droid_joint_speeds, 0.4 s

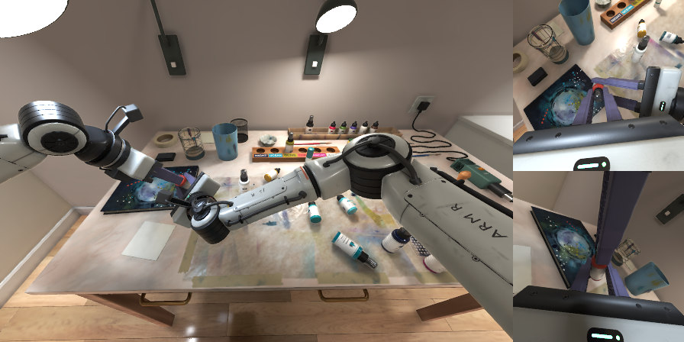R joints 87 -5 -114 92 6 -60 -107, 539 212 75, 78 52 -34, 62 -59 52, 32. L joints 69 62 -59 119 73 -77 -159, 512 221 119, 47 -24 -85, -53 -85 -5, 22. Torso joints 264. Base. Head -2 42. Camera 154 -3 460, 74 -3 -67, -3 -100 0

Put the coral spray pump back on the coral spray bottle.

[0.00, 0.00, 0.00, 0.00, 0.00, 0.00, 0.00, 0.80, 0.00, 0.00, 0.00, 0.00, -0.01, 0.00, 0.00, 0.71, 0.000, 0.000, 0.000, 0.000, 0.00, 0.00]
